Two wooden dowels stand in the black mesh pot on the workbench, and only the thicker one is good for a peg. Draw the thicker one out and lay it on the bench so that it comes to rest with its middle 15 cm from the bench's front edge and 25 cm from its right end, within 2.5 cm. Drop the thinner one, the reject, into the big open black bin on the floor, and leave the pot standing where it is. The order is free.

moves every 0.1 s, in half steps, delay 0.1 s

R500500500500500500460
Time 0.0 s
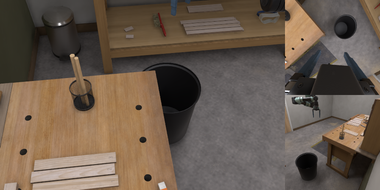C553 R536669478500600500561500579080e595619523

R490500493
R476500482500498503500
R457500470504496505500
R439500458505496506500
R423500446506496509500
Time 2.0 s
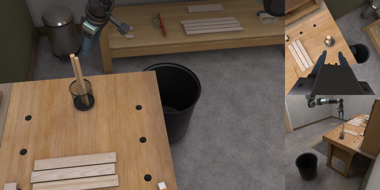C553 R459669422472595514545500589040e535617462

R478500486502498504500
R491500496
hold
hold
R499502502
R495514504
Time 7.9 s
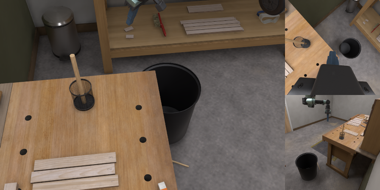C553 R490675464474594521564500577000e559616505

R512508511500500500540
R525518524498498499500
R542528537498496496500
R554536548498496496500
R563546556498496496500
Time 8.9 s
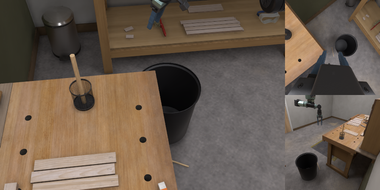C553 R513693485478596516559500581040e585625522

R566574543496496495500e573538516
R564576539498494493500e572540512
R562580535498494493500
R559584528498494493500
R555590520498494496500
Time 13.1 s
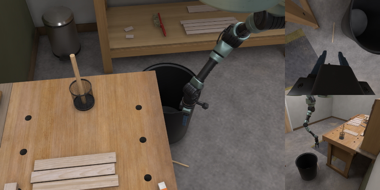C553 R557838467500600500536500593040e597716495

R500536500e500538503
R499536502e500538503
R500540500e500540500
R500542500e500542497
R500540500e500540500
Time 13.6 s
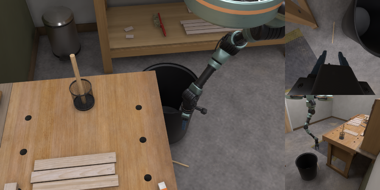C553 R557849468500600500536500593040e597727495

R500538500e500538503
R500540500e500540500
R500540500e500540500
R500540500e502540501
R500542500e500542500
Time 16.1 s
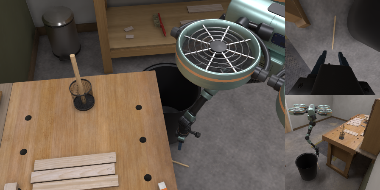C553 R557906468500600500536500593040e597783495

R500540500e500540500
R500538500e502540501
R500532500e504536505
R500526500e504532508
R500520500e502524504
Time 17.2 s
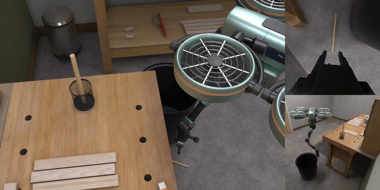C553 R557918468500600500536500593040e598797496

R500532500e500532500
R500544500e498542499
R500552500e496546495
R500550500e496546495
R500546500e500544497
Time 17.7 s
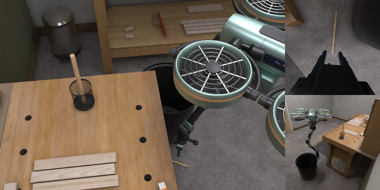C553 R557928468500600500536500593040e597806495

R500542500e500542500
R500542500e500542500
R500542500e500542500
R500542500e500542500
R500540500e500540500
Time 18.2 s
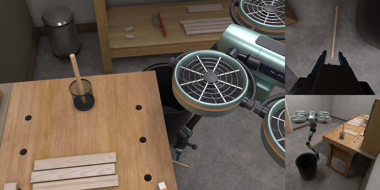C553 R557940468500600500536500593040e597818495

R500536500e502538501
R500526500e504534508
R499514502e504520508
R500504500
hold
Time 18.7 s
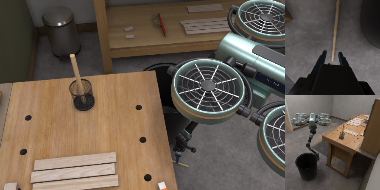C553 R557948468500600500536500593040e598827496

hold
hold
R498516503
R497534508
R497548508500498500500
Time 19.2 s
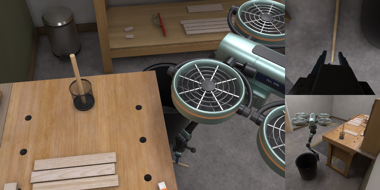C553 R557950468500600500536500593040e597828495

R496556505
R498552503
R499542502502500501500
R499532502
R500522500
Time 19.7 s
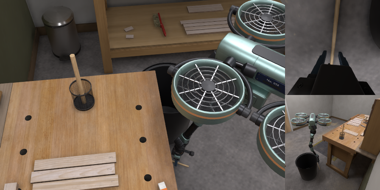C553 R556963469500600500535500594040e591834484

R500512500
hold
hold
R500500500500500500460
hold
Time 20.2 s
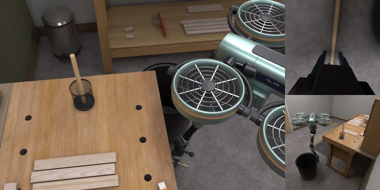C553 R556966469500600500535500594040e589835480

hold
hold
hold
hold
R498500499
R488494493
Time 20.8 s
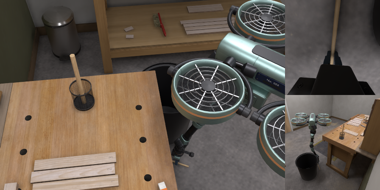C553 R556966469500600500535500594011e589835480

R475486486
R463472482e494494511
R457456477e496488522
R465434483e505476546
R480416490e514468564
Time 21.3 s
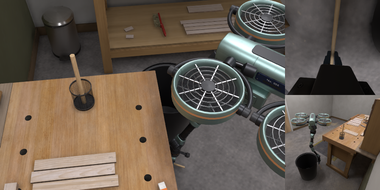C553 R548957465500600500535500594011e588833483

R494420495e521468561
R503432500e518472549
R504452501e512478534
R503470502e507486520
R503486500
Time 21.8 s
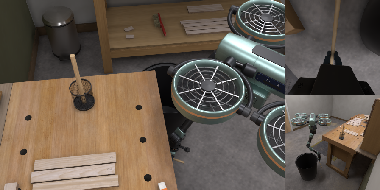C553 R546939464500600500535500594011e592826497

hold
R500500500
hold
R500498500
R500482500
R500464500
R500442500
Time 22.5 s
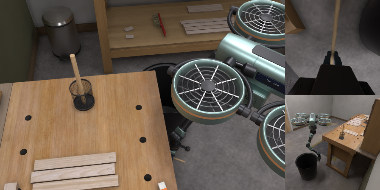C553 R546936464500600500535500594011e592824499

R500422500e515468537
R500406500e518464539
R500398500e514458538
R500394503e510456536
R499394504e509456534
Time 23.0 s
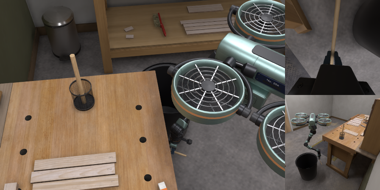C553 R547914464500600500535500594011e596815509

R499394504e507456530
R499394504e507456528
R500394507e505456526
R499396512e506454525
R498394516e507452523
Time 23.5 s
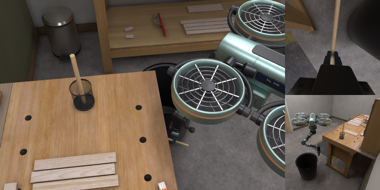C553 R547885466500600500535500594011e598802517

R497396520e509452522
R497398528e513452520
R495400536500502500500
R496408545500512500500
R496418552500524500500
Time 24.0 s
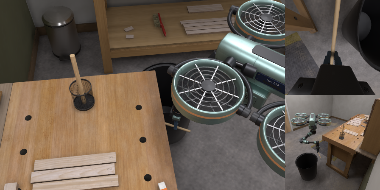C553 R546856473500600500535500594011e602789523

R494428558498532499500e534470508
R495436566498536499500
R493446575500536500500
R493456582502536501500
R494470586500536500500
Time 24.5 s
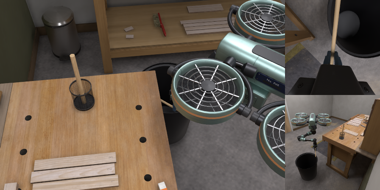C553 R545837490500600500561500580011e611779525

R494484591500536500500
R494502591502538501500
R493518588502538501500
R494538581501536498500e502522497
R495554572501536498500
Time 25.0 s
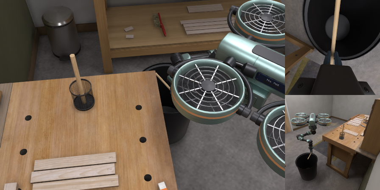C553 R543834514500600500585501553011e617776525

R495570556502536501500
R496580542502534501500
R498586529502530501500
R499588517502524501500
R498582509502514501500
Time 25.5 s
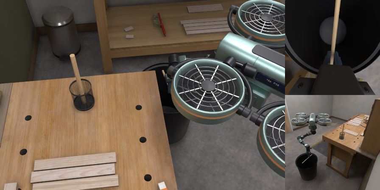C553 R542854529500600500597500523011e616786523

R498574503e494540488
R499562502
R500550500
R500538500
R500528500
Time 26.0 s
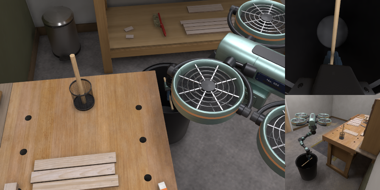C553 R541873530500600500599500517011e615795521

R502514501
R500504500
hold
hold
R498500499500500500529
hold
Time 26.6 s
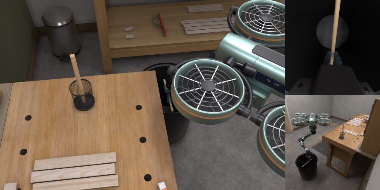C553 R541877530500600500599500517011e615797520

R500500500
hold
hold
hold
R500490500
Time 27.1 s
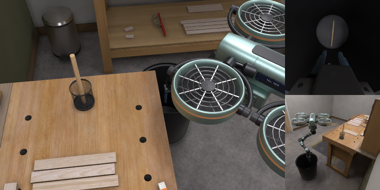C553 R541877530500600500599500517040e614797520

R500472500
R500448500
R500426500e507470510
R500408500e504466511
R500396500
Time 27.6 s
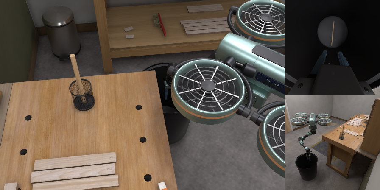C553 R541866530500600500599500517040e616792522

R500398500
R500410500
R500428500
R500450500
R499472502
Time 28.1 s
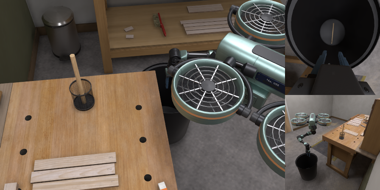C553 R541841530500600500599500517040e617780525

R500490500
R500498500
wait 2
R499498502
R499494502
R500488500e498492499
